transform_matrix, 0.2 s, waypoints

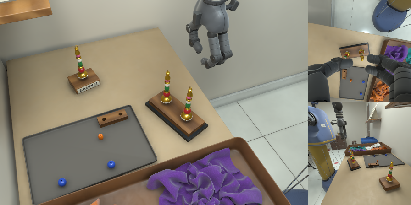R 579 -310 276, 1 0 -100, -34 94 0, 30, tips 0 -27 158, 15 26 160, -15 25 160. Base. Camera 807 324 820, -9 -66 -75, -99 13 1
matrix: -0.939 -0.344 0.007 0.579 -0.344 0.939 -0.001 -0.310 -0.006 -0.004 -1.000 0.276; gripper: 0.030; thumb: 0.000 -0.027 0.158; index: 0.015 0.026 0.160; middle: -0.015 0.025 0.160
base: 0.000 0.000 0.000

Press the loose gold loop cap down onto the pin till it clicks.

done
